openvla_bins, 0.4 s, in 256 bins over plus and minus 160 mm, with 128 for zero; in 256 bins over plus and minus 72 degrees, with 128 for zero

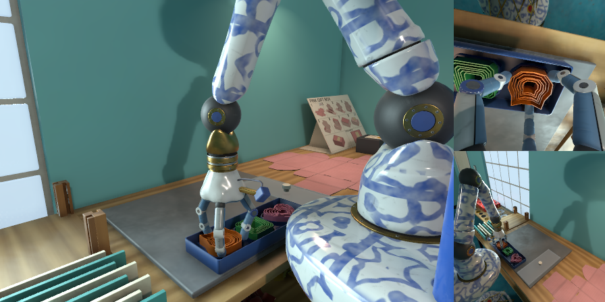R -4 177 597, 3 97 23, -93 11 -36, 68, tips 0 -41 146, 37 21 146, -36 20 146. Base. Camera 354, -3 -97 -23

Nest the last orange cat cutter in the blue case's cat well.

128 130 128 128 128 128 95 128 127 128 129 130 129 126 129 128 128 128 128
